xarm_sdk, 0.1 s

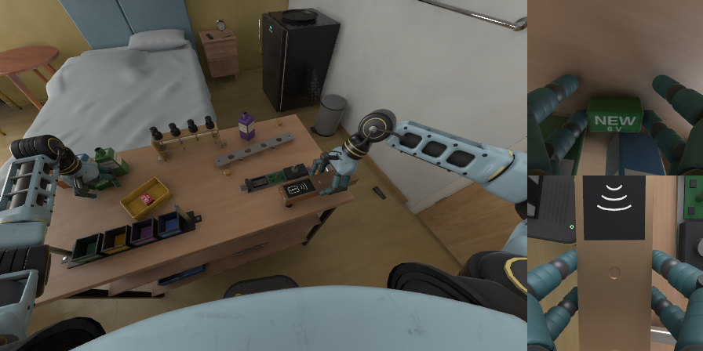R 396 -234 98, -7 37 -93, 98 18 0, 52, tips 19 -34 130, 19 34 131, -19 33 131, -19 -34 131. L 535 519 23, 13 6 -99, -46 89 0, 61, tips 19 39 131, 19 -39 131, -19 -31 133, -19 31 133. Base. Camera 124 -10 569, 57 -8 -82, -14 -99 0
right.set_servo_cartesian([395.9, -233.9, 97.9, -180.0, -22.0, 100.4])
right.set_gripper_position(392)
right.move_thumb(19.1, -34.2, 130.4)
right.move_index(18.6, 33.6, 130.8)
right.move_middle(-18.6, 33.4, 130.7)
right.move_ring(-18.6, -34.3, 130.9)
left.set_servo_cartesian([534.9, 518.9, 22.8, -179.8, 8.1, -152.3])
left.set_gripper_position(465)
left.move_thumb(18.6, 38.7, 131.2)
left.move_index(18.6, -38.6, 131.1)
left.move_middle(-18.6, -31.2, 133.3)
left.move_ring(-18.6, 31.4, 133.4)
base.move(0.0, 0.0, 0.0)

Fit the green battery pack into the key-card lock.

right.set_servo_cartesian([396.1, -233.8, 98.1, -179.9, -22.0, 100.4])
right.set_gripper_position(281)
right.move_thumb(19.3, -13.2, 125.5)
right.move_index(17.6, 0.6, 119.8)
right.move_middle(-19.6, 0.4, 119.7)
right.move_ring(-19.6, -1.3, 120.9)
left.set_servo_cartesian([534.3, 518.5, 24.7, -179.8, 7.9, -152.3])
left.set_gripper_position(468)
left.move_thumb(18.6, 38.7, 131.1)
left.move_index(18.6, -39.0, 131.1)
left.move_middle(-18.6, -16.0, 131.8)
left.move_ring(-18.6, 15.5, 131.9)
base.move(0.1, -0.2, 0.0)
